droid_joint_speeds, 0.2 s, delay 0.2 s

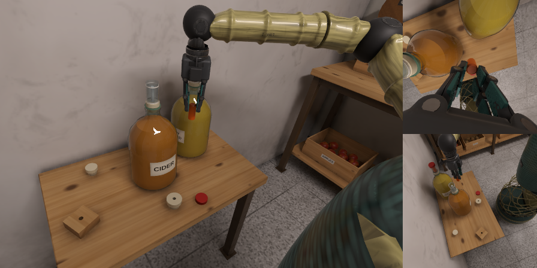R joints 111 18 84 98 110 88 -86, 670 115 321, 0 -1 -100, -26 -97 1, 23. Torso joints 471. Camera 51 296 656, 77 -28 -57, -27 -96 10

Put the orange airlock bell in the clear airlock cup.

[0.20, -0.21, 0.18, -0.32, 0.21, 0.25, -0.02, 0.83, -0.002]
